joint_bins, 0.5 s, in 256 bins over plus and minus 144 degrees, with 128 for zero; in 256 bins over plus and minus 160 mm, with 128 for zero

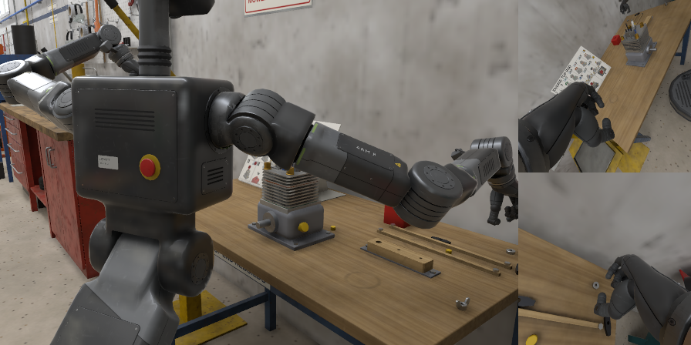R joints 32 63 -8 66 -134 64 -158, 493 -673 838, -1 1 -100, 79 -61 -1, 18, tips 17 24 107, 17 70 107, 7 43 74, -10 40 66, -22 39 60. L joints 139 76 -109 96 125 -83 -36, 412 361 1114, 0 1 -100, -50 87 1, 12, tips 17 -28 106, 17 -67 108, 6 -43 74, -10 -40 66, -21 -39 59. Torso joints 250. Base. Camera -688 -572 1233, 87 42 -24, 43 -90 -1

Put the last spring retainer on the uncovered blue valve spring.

133 125 121 116 127 120 128 49 128 128 128 128 128 128 128 128 128 128 128 128 128 128 128 128 128 128 128 128 128 128 33 128 128 128 128 128 128 128 128 128 128 128 128 128 128 128 128 128 128 128
